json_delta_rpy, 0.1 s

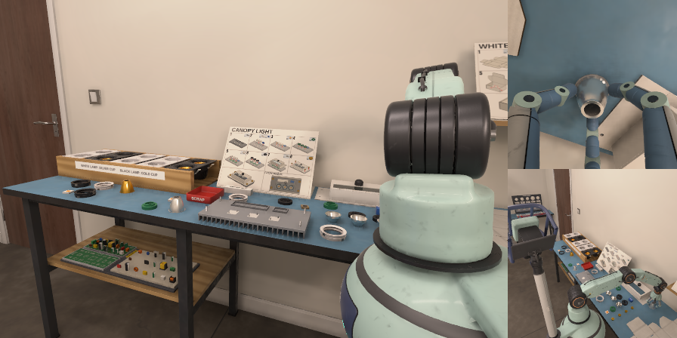R -222 -651 833, 0 0 -100, 100 -3 0, 48, tips 0 -32 146, 28 16 146, -27 16 146. Base. Camera 111 452 1150, 28 -93 -22, -96 -29 3

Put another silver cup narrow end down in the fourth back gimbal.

{"arm": {"position": {"x": -0.1, "y": -0.1, "z": -1.1}, "grip": 0.29, "thumb": {"thumb_x": 0.0, "thumb_y": 1.4, "thumb_z": 1.2}, "index": {"index_x": 0.0, "index_y": -0.6, "index_z": 2.2}, "middle": {"middle_x": -0.2, "middle_y": 0.5, "middle_z": 2.1}}}
